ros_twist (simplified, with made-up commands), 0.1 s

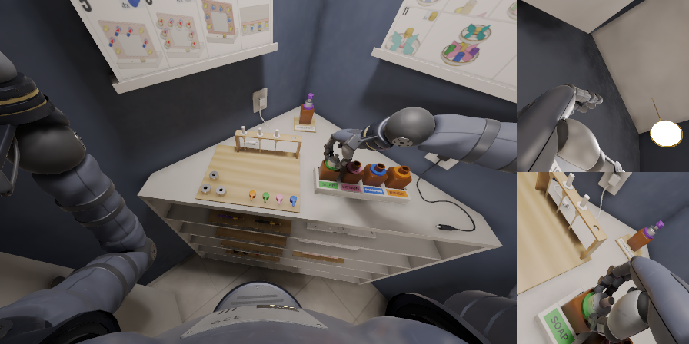R 483 -253 987, 0 1 -100, 96 30 0, 26, tips 15 25 124, 24 66 125, 6 67 125, -10 40 64, -21 39 58. L 344 219 1435, 32 -63 70, 20 -68 -71, 96, tips 15 12 123, 21 -106 124, 4 -106 125, -13 -107 122, -28 -104 102. Camera 126 -3 1393, 62 -3 -78, -4 -100 0

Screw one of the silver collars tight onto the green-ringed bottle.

right_twist: {linear: {x: 0.003, y: 0.001, z: -0.002}, angular: {x: 0.00, y: 0.05, z: -1.89}}
right_gripper: {position: 0.010}
right_thumb: {thumb_x: 0.000, thumb_y: 0.000, thumb_z: 0.000}
right_index: {index_x: 0.000, index_y: 0.000, index_z: 0.000}
right_middle: {middle_x: 0.000, middle_y: 0.000, middle_z: 0.000}
right_ring: {ring_x: 0.000, ring_y: 0.000, ring_z: -0.018}
right_little: {little_x: 0.002, little_y: 0.010, little_z: -0.015}
left_twist: {linear: {x: 0.000, y: 0.000, z: 0.000}, angular: {x: 0.00, y: 0.00, z: 0.00}}
left_gripper: {position: 0.096}
left_thumb: {thumb_x: 0.000, thumb_y: 0.000, thumb_z: 0.000}
left_index: {index_x: 0.000, index_y: 0.000, index_z: 0.000}
left_middle: {middle_x: 0.000, middle_y: 0.000, middle_z: 0.000}
left_ring: {ring_x: 0.000, ring_y: 0.000, ring_z: 0.000}
left_little: {little_x: 0.000, little_y: 0.000, little_z: 0.000}
